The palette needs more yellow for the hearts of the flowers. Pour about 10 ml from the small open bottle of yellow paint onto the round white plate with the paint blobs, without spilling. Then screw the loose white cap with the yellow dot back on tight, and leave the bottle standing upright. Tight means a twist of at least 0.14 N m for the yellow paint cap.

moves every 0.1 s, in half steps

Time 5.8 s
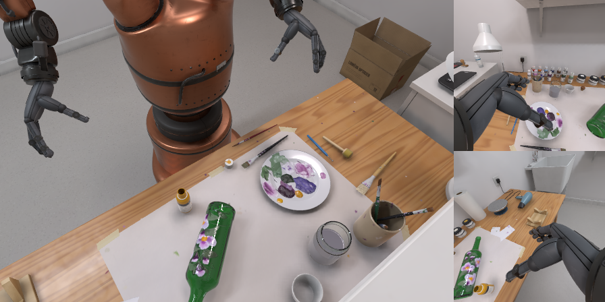C555 R417617341569559457433529432080t513490603i518589604m503590605r489590602e389514403 L538605385474567431408506540081t513510603i518411604m503411605r489410602e519508455

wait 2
Li501500500r500509501
Lm501500500r500536496
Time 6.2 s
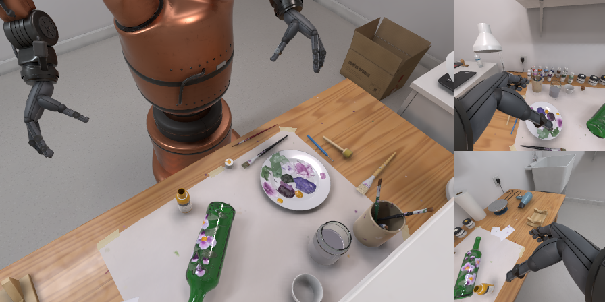C555 R417617341569559457433529432080t513490603i518589604m503590605r489590602e389514403 L538605385474567431408506540081t513510603i518411604m503411605r489412602e519508455

Li502500500m502500500r502554473
Lr502545457
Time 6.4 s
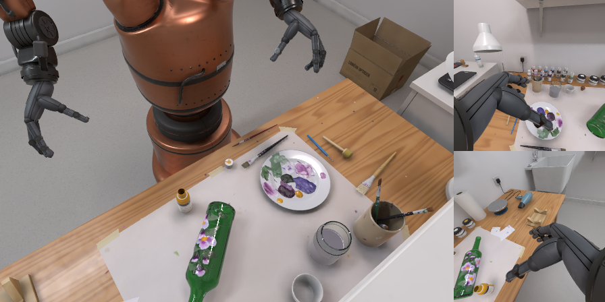C555 R417617341569559457433529432080t513490603i518589604m503590605r489590602e389514403 L538605385474567431408506540081t513510603i519411604m504411605r489433602e519508455

Lr502522462
Lr501504480
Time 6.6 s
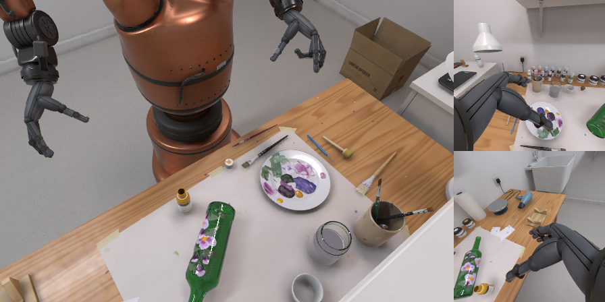C555 R417617341569559457433529432080t513490603i518589604m503590605r489590602e389514403 L538605385474567431408506540081t513510603i520411604m505411605r491466570e519508455

Lr500501493
Lr500500496
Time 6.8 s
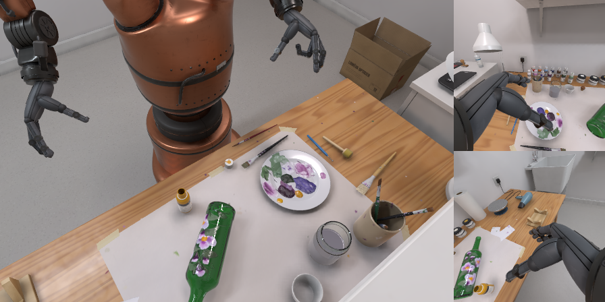C555 R417617341569559457433529432080t513490603i518589604m503590605r489590602e389514403 L538605385474567431408506540081t513511603i520411604m505411605r492467559e519508455

Lr500499496
Ri501500500r500491501
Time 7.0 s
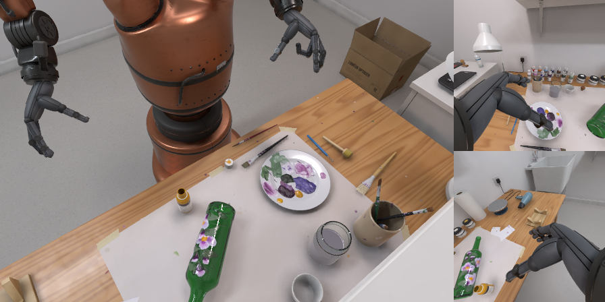C555 R417617341569559457433529432080t513490603i518589604m503590605r489590602e389514403 L538605385474567431408506540081t513511603i520411604m505411605r491467557e519508455

Rm501500500r500464495 Lr500499499
Ri502500500m502500500r502446473
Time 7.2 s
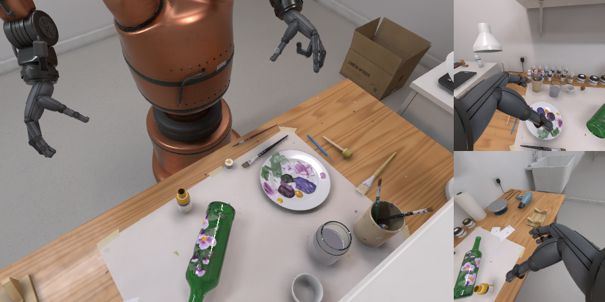C555 R417617341569559457433529432080t513490603i518589604m503590605r489577603e389514403 L538605385474567431408506540081t513511603i520411604m505411605r492466555e519508455

Rr502456456
Rr502479460
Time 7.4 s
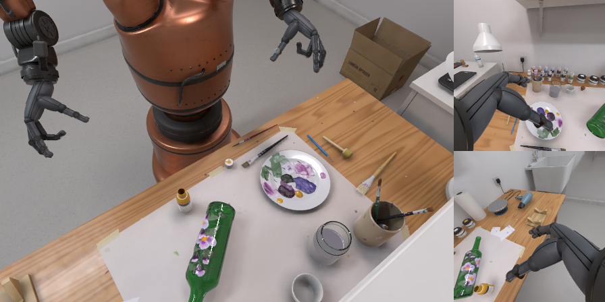C555 R417617341569559457433529432080t513490603i520589604m505590605r491537579e389514403 L538605385474567431408506540081t513511603i520411604m505411605r491466556e519508455

hold
hold
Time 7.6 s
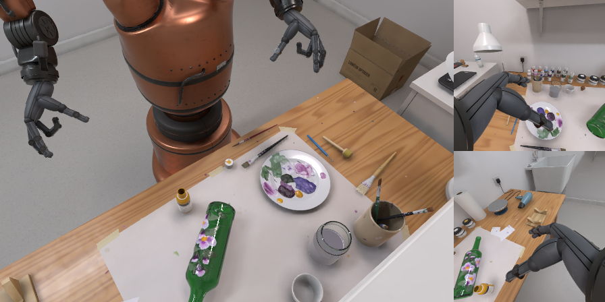C555 R417617341569559457433529432080t513489603i520589604m505590605r491533558e389514403 L538605385474567431408506540081t513511603i520411604m505411605r491466556e519508455

Rt500501500i500499500m500499500r500500497 Lt500499500i500501500m500501500
R501500498499496502500t500512501i500487501m500488500 L493506496499500502500t500489501i500508501m500511500
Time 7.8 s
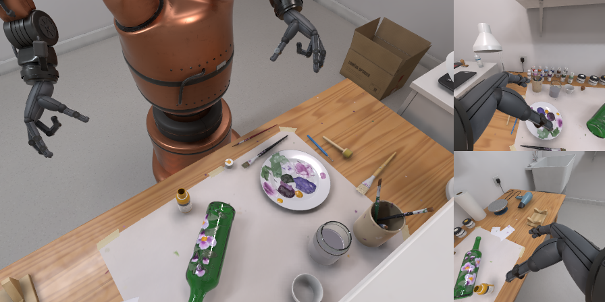C555 R417617341569559457433529432080t513490603i520589604m505589605r491533557e389514403 L538605385474567431408506540081t513510603i520411604m505411605r491466556e519508455

R503502497496492505500t500509501 L485516490496500502500
R505508494494488511500t500507501i500494501m500489500 L471532482495500503500t500493501i500507501m500505500
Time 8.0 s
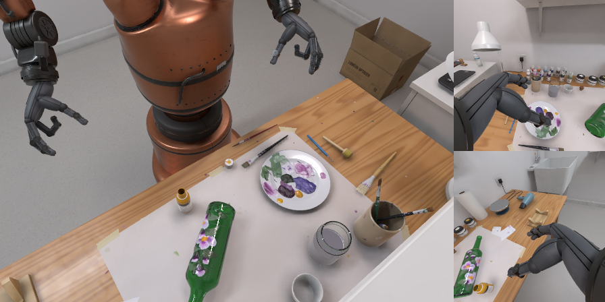C555 R417618341569559458434528430074t513496604i520581605m505583605r491533556e388515403 L537606384473566430408505540076t513505604i520416605m505416605r491466556e519509453

R509510492493482515500t500505500i500497500 L458546473492502506500i500501500m500501500
R512512489490478518500t500511501i500495500m500496500 L447558464489502507500t500491501i500505501m500504500r500500499
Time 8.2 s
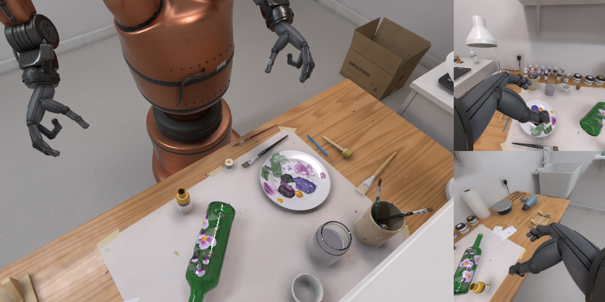C555 R418619340568562461438521425065t513500605i520578606m505577605r491533555e388516401 L532612381471563428409505540069t513501605i520420606m505419605r491466556e518514446

R513512487486474520500t500503500i500498500m500499500 L439566461486502507500t500499500i500502500m500502500r501500500
R514514489485472521500t500513500i500495500m500493499r500500499 L435568460485502509500t500489501i500505501m500506500r500500499
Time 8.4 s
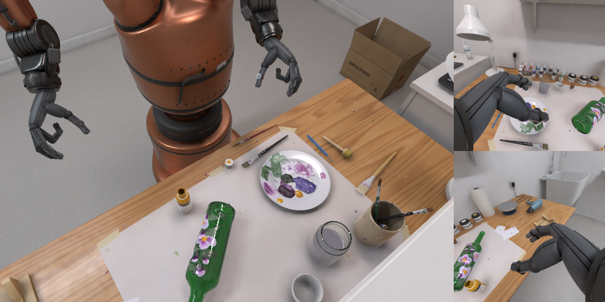C555 R419620339567565464442515420057t513505605i520574606m505575605r491533555e387518399 L527617377470560426409504541063t513497605i520421606m505422605r491466555e516521436

R513514487487472523500t500497500i500501500m500501500r500501500 L433568458485502509500t500503499i500500499m500499500r500500501e468584425
R513514487488472521500 L435570457488502508500m500499500e465586432
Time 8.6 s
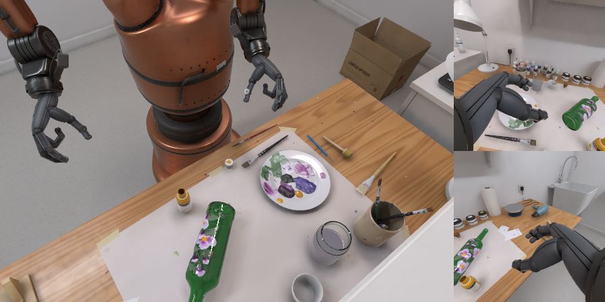C555 R421622337565569468452504412050t513509605i520573606m505572605r491534555e387520397 L518627371467554422409503541057t513494605i520424606m505424605r492466555e513531428

R514514489488472521500t500494499r500500501 L433570458488502508500t500506499e467588442
R514512489487472523500m500501500 L435568460485502509500i500499500e468590451
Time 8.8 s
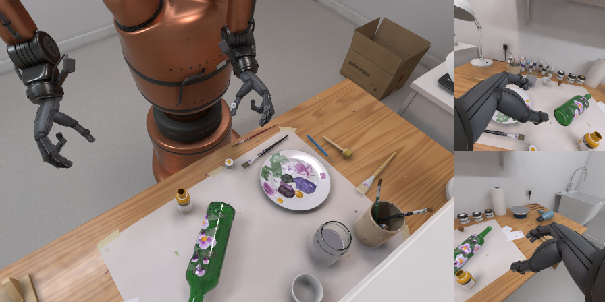C555 R423624336562573472462496407058t513504605i520575606m505576605r491534555e387522395 L510634366464549420409502542064t513498604i520422605m505422605r492466556e509540421

R513514490488474521500 L436570458485502509500
R513514490488474521500t500499500i500501500 L436570458488504508500
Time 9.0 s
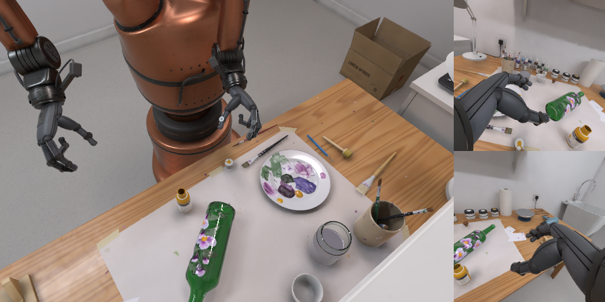C555 R424625335559576473470490405059t513504604i520575606m505576605r491534556e387524393 L505640363463545419410502543065t513499604i520422605m505422605r492466556e506551417

R514514489488472521500 L435570460488502508500
R514512489487472523500 L435568460485502509500
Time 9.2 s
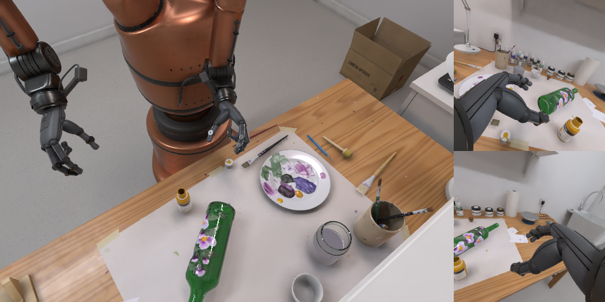C555 R425627334556579476481484403060t513503604i520575606m505576605r491534556e387526391 L497648358460540417410501544065t513499604i520422605m505422605r492466556e502561414

R514514489485472521500 L438568459486502507500
R514514489486472520500 L444560464489502507500
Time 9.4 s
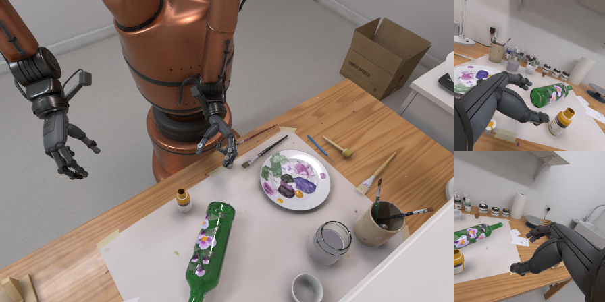C555 R427629332550583477497476403060t513503604i520576606m505576605r491534556e387527389 L489657352458532415410501544065t513499604i520422605m505422605r492466556e499572412

R516512490488474521500 L452550471492502506500e469570500
R513510490489476520500 L467534478493502505500e475550503
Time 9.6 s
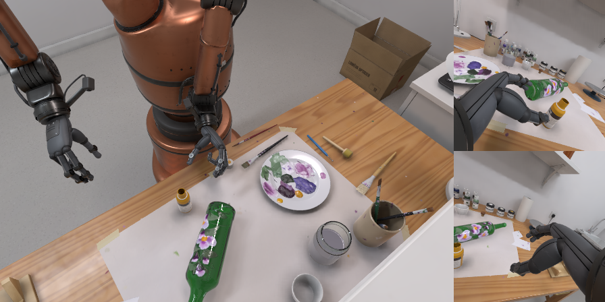C555 R429631331546586478508471405060t513503604i520576606m505576605r491534556e388529388 L483663349457528414411500545065t513499604i520422605m505422605r492466556e495580412

R511510493492478516500 L480522486495502503500e482532503
R507508495493486512500 L491510495e496516502
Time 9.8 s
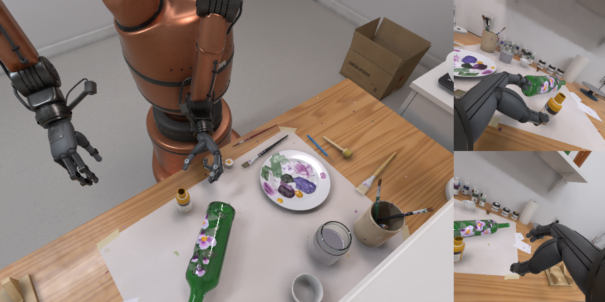C555 R430632330542588479519469407060t513503604i520576606m505576605r491534556e389530387 L480665347456526414411500546065t513499604i520422605m505422605r492466556e493584413

R505504497495492506500 Le497504500
R504500498497496503500
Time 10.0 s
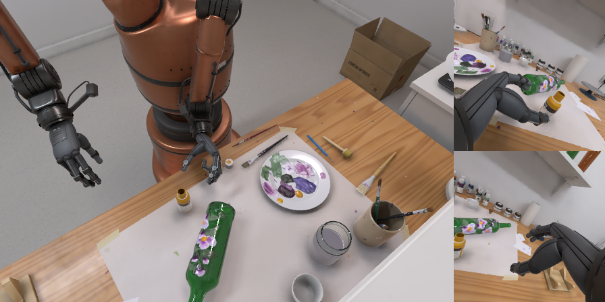C555 R430633330540589478522468408060t513503604i520576606m505576605r491534556e389530386 L480666347456526414411500546065t513499604i520422605m505422605r492466556e493585413

hold
hold
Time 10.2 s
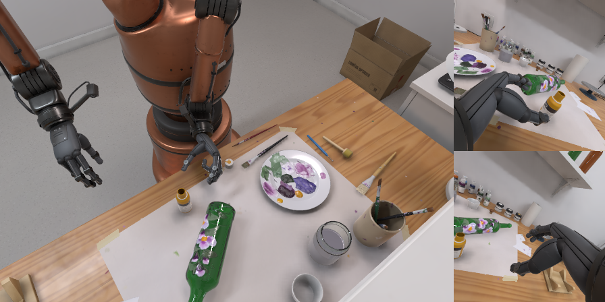C555 R430633330540589478523467408060t513503604i520576606m505576605r491534556e389530386 L480666347456526414411500546065t513499604i520422605m505422605r492466556e493584413

L497502495t500495500i500505500m500505500
L492504488
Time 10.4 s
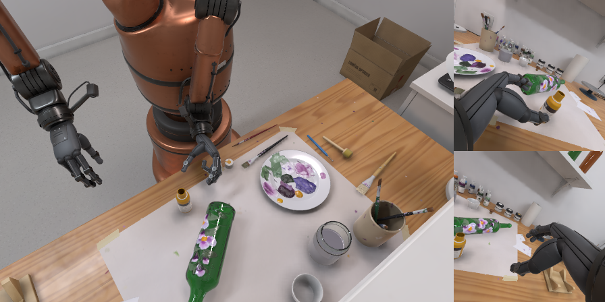C555 R430633330540589478523467408060t513503604i520576606m505576605r491534556e389530386 L480666346456526414411500546064t513499604i520423605m505423605r492466556e493585413

L486510479t500495500i500505500m500505500
L484514469t500499500i500501500m500501500r500500499
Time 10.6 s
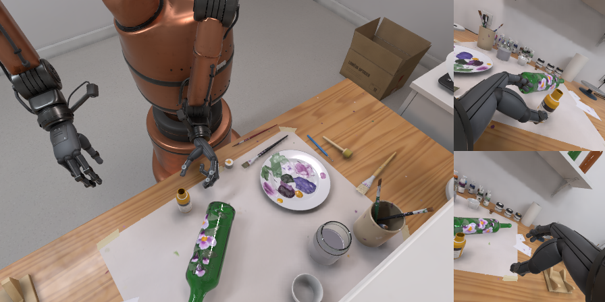C555 R430633330540589478523467408060t513503604i520576606m505576605r491534556e389530386 L478667343456526414411500546055t513495604i520427605m505427605r492466556e492586413

L481516464t500488500i500505500m500506499r500500498
L478516461t500497500i500502500m500502500r500500499
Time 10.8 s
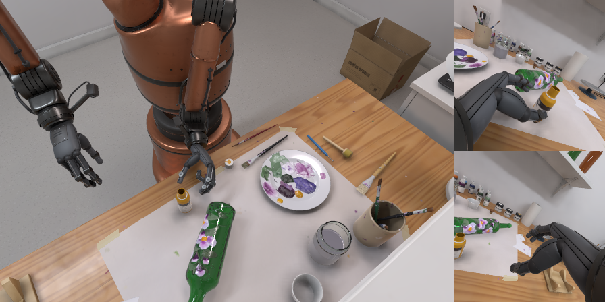C555 R430633330540589478523467408060t513503604i520576606m505576605r491534556e389530386 L476669339456526414411500546049t513490605i520429605m505429605r492466555e490590414

L478518461t501486499i500507500m500507499r500500499
L481516466t500503500i500499500m500499500r500500501
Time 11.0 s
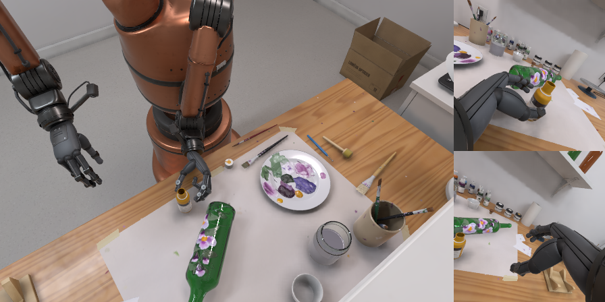C555 R430633330540589478523467408060t513503604i520576606m505576605r491534556e389530386 L473671334456526414411500546042t513486604i520432605m505432605r492466555e489594415

L486510476i500499500
L491506485
